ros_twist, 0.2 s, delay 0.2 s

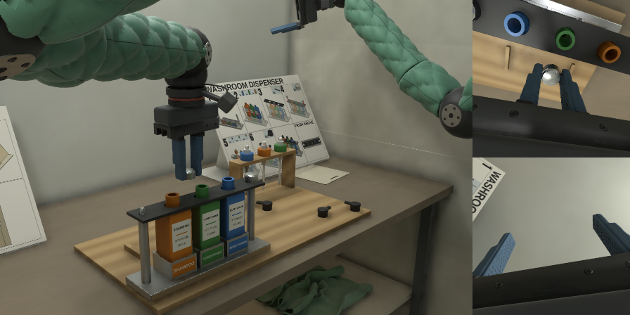R 937 -289 467, 60 76 -25, -18 44 88, 110. L 658 240 182, 1 -1 -100, -3 100 -1, 25. Base. Camera 7 753 444, 69 -67 -28, -70 -72 0

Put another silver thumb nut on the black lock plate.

right_twist: {linear: {x: 0.000, y: 0.000, z: 0.000}, angular: {x: 0.00, y: 0.00, z: 0.00}}
right_gripper: {position: 0.110}
left_twist: {linear: {x: -0.065, y: 0.204, z: 0.055}, angular: {x: -0.02, y: -0.01, z: 1.28}}
left_gripper: {position: 0.000}
cmd_vel: {linear: {x: 0.000, y: 0.000}, angular: {z: 0.00}}
